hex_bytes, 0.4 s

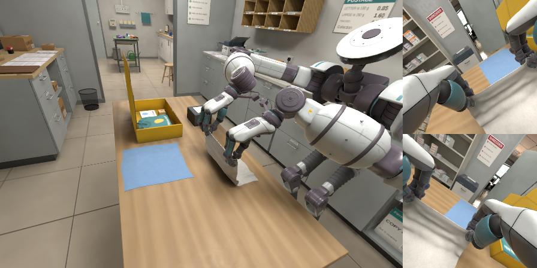R 62 398 690, -14 99 -7, -90 -15 -42, 0, tips 23 54 151, 28 69 155, 6 61 151. L 137 400 509, -14 99 -5, 92 15 36, 0, tips 23 -54 153, 31 -68 156, 6 -60 153. Base. Camera 525, 4 52 86, 100 -7 0

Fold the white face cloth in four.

7F88048B86F07FA7FFFFB80080080080080080080080080081480E8AF91B7F0801FFF800800800800800800800800800800800800
